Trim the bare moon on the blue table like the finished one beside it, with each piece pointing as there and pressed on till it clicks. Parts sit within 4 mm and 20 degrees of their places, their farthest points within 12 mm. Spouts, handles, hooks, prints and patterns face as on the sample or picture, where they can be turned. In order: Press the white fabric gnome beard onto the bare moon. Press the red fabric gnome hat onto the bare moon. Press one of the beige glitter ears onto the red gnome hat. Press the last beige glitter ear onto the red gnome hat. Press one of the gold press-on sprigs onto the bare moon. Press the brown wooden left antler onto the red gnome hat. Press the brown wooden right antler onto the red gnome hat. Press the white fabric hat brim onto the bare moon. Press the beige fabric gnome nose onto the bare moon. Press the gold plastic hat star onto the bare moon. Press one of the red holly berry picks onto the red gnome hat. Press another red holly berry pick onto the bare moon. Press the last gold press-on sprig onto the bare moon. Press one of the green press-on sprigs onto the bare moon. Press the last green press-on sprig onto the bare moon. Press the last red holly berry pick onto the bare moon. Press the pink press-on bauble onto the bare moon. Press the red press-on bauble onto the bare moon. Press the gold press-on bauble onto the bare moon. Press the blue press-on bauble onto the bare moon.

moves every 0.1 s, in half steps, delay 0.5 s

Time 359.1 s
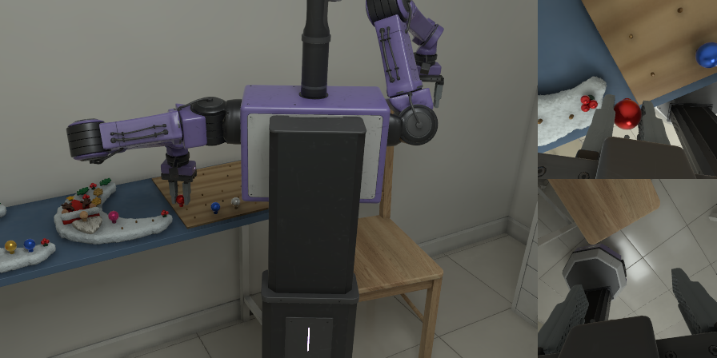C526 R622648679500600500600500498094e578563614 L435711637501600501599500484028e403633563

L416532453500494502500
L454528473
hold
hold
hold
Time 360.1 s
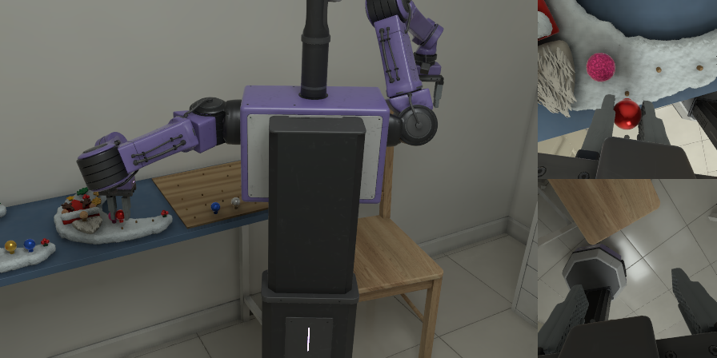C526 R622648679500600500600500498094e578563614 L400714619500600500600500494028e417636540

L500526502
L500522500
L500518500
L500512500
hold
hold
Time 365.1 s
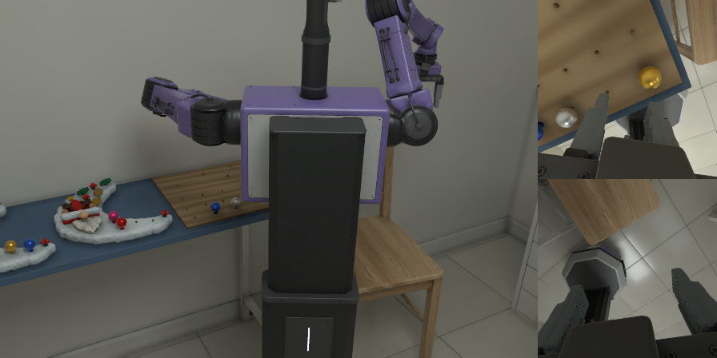C526 R622648679500600500600500498094e578563614 L509714675500600499598500480041e435632650

hold
hold
hold
L498500502
hold
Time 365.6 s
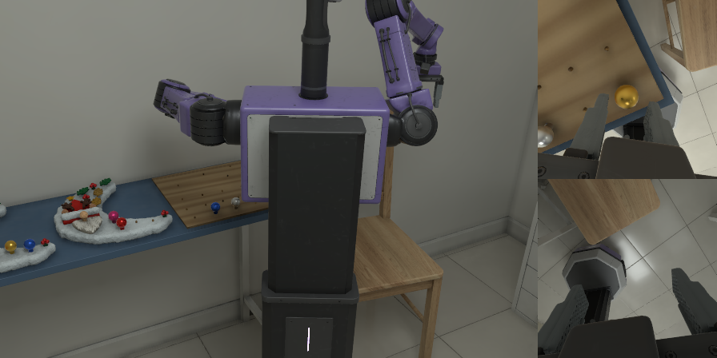C526 R622648679500600500600500498094e578563614 L512717677501600500598499480041e437633651

hold
hold
L500512498
L501526496
L499540496
L498544498e510526502
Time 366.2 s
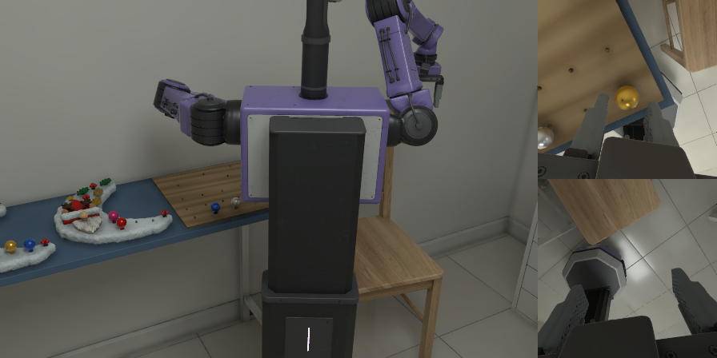C526 R622648679500600500600500498094e578563614 L512717677501600500598499480041e437633651

L498536500e504524499
L500526500
hold
L500506500
hold
hold
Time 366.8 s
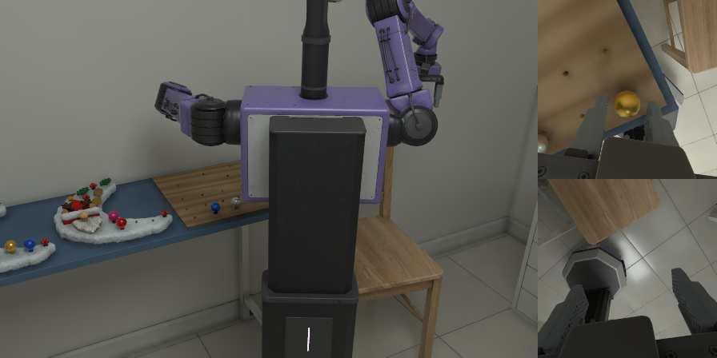C526 R622648679500600500600500498094e578563614 L512723676501600499598499480041e439637651

L500500500500502500460
hold
hold
hold
hold
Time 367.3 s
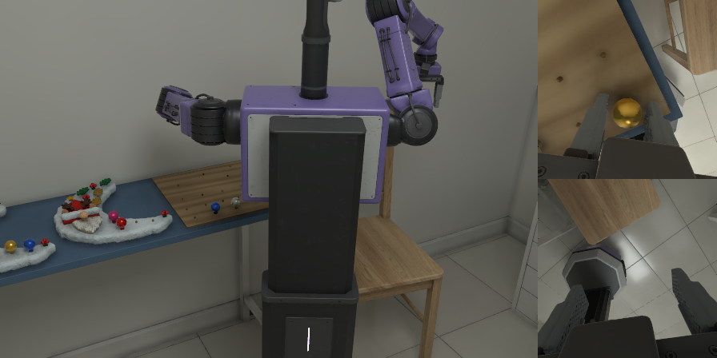C526 R622648679500600500600500498094e578563614 L512726676501600500598499480041e439638651

hold
L500476500
L492454497
L458438481500498500500e451464476
L415442459500496502500e413466448
L378454441500494502500e383472417
L357466431500494502500e377476394
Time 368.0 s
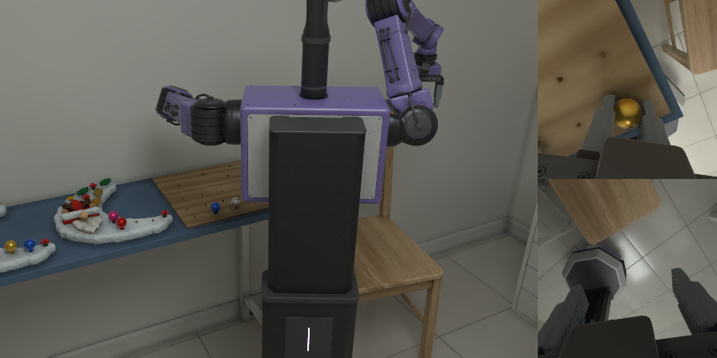C526 R622648679500600500600500498094e578563614 L512725676501600500598499479028e439638651

L350478426498494502500e378484372
L350484426498492502500e385492351
L350488426498492502500
L348490426500492502500
L346492424500492502500
